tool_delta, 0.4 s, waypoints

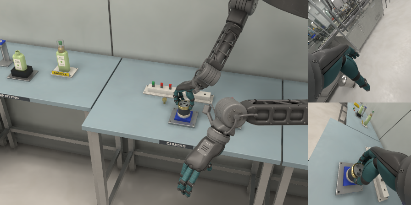R 130 1086 1388, 0 100 0, -76 0 65, 50, tips 11 13 124, 22 77 126, 4 79 126, -12 71 122. L 119 879 779, 0 100 0, 74 0 67, 96, tips 15 12 123, 21 -106 124, 4 -106 125, -13 -107 122. Base. Camera 1171, 0 61 79, 100 0 0

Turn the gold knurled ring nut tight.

R498501500500500505485t510530494i498483497m500488498r500496499 L500501500 B500500500
